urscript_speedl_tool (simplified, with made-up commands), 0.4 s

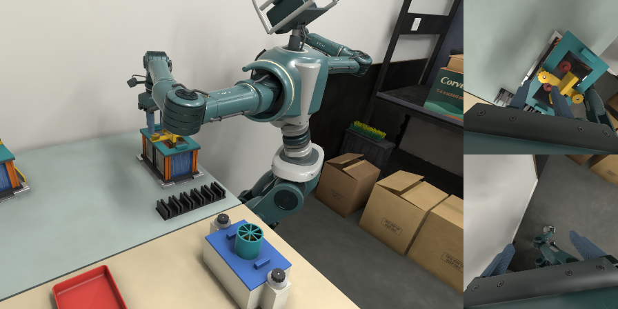R 345 396 1530, 0 100 0, 97 0 -23, 110. L -194 439 904, 0 100 1, 53 -1 85, 43. Base. Camera 613, 5 49 87, 99 -11 0

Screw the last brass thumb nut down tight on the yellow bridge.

right: speedl(in_tool([0.000, 0.000, 0.000, 0.00, 0.00, 0.00]), a=5)
right: rq_move(0)
left: speedl(in_tool([-0.152, -0.059, -0.096, 0.00, 0.01, 0.00]), a=5)
left: rq_move(70)
set_base([0.000, 0.000, 0.000])
